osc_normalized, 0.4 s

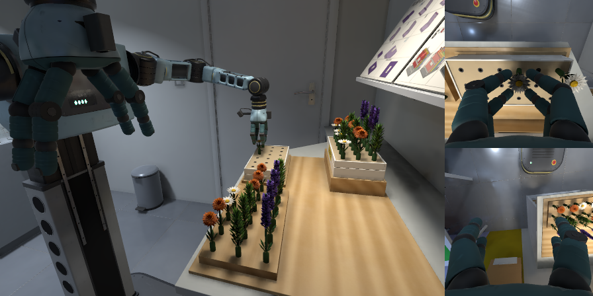R 438 -250 347, 0 0 -100, 0 100 0, 112, tips 19 -66 131, 19 66 131, -19 66 131, -19 -66 131. L 422 484 128, 0 0 -100, -9 100 0, 21, tips 20 18 130, 19 -18 131, -19 -17 130, -19 18 131. Base. Camera 685 -422 413, -41 85 -32, 91 42 -6

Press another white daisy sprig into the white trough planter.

[-0.001, -0.002, 0.000, 0.000, 0.000, 0.000, -1.00, 0.000, 0.000, 0.000, 0.000, 0.000, 0.000, 0.000, 0.000, 0.000, 0.000, 0.000, 0.000, 0.004, -0.043, 0.209, 0.000, 0.000, 0.000, 0.59, 0.000, 0.000, 0.000, 0.000, 0.000, 0.000, 0.000, 0.000, 0.000, 0.000, 0.000, 0.000, 0.000, 0.000, 0.000]
